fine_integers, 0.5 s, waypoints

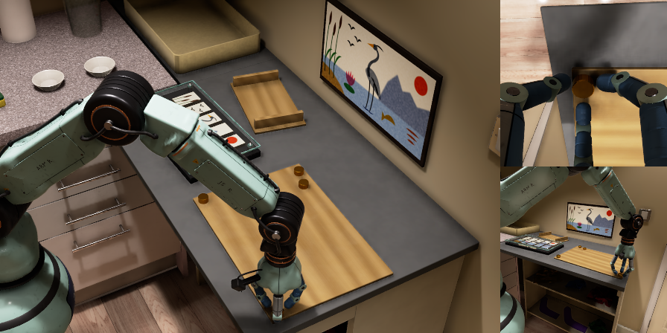R 458 -302 33, -1 0 -100, 42 91 0, 32, tips 0 -24 147, 20 12 146, -21 12 146. Base. Camera 72 -1130 1171, 28 71 -64, 93 -37 0
45799,-30154,3263,-6768,-30617,-17,3153,0,-2382,14667,2024,1230,14633,-2069,1175,14637,0,0,0

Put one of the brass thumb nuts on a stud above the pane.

45826,-30093,2353,-6764,-30627,-13,2394,0,-1882,14667,1624,930,14633,-1669,975,14637,11,22,-1
